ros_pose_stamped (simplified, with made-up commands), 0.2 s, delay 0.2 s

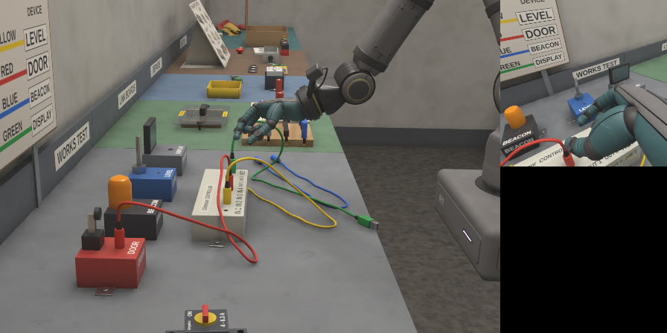R 515 -104 997, 59 57 -57, 70 -71 2, 11, tips 13 22 105, 13 56 105, 5 36 62. Base. Camera 474 1023 1290, 3 -96 -29, -100 -3 1
pose: {position: {x: 0.5149, y: -0.1035, z: 0.9975}, orientation: {x: -0.817, y: -0.342, z: -0.433, w: 0.168}}
gripper: {position: 0.0111}
thumb: {thumb_x: 0.0125, thumb_y: 0.0223, thumb_z: 0.1046}
index: {index_x: 0.0127, index_y: 0.0561, index_z: 0.1049}
middle: {middle_x: 0.0051, middle_y: 0.0361, middle_z: 0.0625}
base: {forward: 0.0000, left: 0.0000, turn_left: 0.000}

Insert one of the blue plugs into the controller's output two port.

pose: {position: {x: 0.5089, y: -0.1330, z: 1.0321}, orientation: {x: -0.818, y: -0.396, z: -0.380, w: 0.168}}
gripper: {position: 0.0079}
thumb: {thumb_x: 0.0130, thumb_y: 0.0263, thumb_z: 0.1041}
index: {index_x: 0.0131, index_y: 0.0540, index_z: 0.1044}
middle: {middle_x: 0.0047, middle_y: 0.0367, middle_z: 0.0619}
